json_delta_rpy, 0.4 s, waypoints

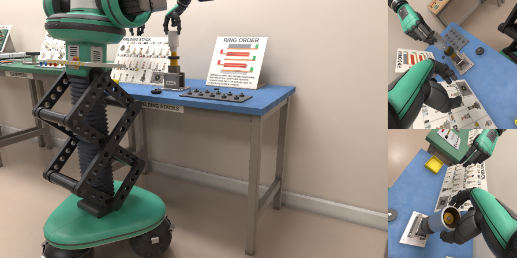R 471 -45 1045, 1 -1 -100, 4 100 -1, 61, tips 15 9 125, 24 85 125, 6 85 125, -10 40 66, -22 40 59. L 455 216 1040, 0 0 -100, 0 100 0, 36, tips 15 -21 124, 24 -73 126, 6 -72 125, -10 -40 66, -21 -39 60. Base. Camera -790 -1147 1049, 76 58 -30, 61 -79 -1

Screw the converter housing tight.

{"right": {"position": {"x": -2.4, "y": 0.6, "z": -0.3}, "rotation": {"roll": 0.5, "pitch": 0.4, "yaw": 48.9}, "grip": 0.51, "thumb": {"thumb_x": 0.1, "thumb_y": 5.7, "thumb_z": 0.0}, "index": {"index_x": 0.0, "index_y": -7.5, "index_z": 0.0}, "middle": {"middle_x": 0.0, "middle_y": -7.4, "middle_z": 0.0}, "ring": {"ring_x": 0.0, "ring_y": 0.0, "ring_z": -0.3}, "little": {"little_x": 0.5, "little_y": 0.1, "little_z": -0.7}}, "left": {"position": {"x": -0.1, "y": 0.4, "z": -0.1}, "thumb": {"thumb_x": -0.1, "thumb_y": 0.2, "thumb_z": 0.0}, "ring": {"ring_x": 0.0, "ring_y": -0.1, "ring_z": -0.2}, "little": {"little_x": 0.3, "little_y": 0.0, "little_z": 0.0}}, "base": {"forward": 0.0, "left": 0.1, "turn_left": 0.0}}
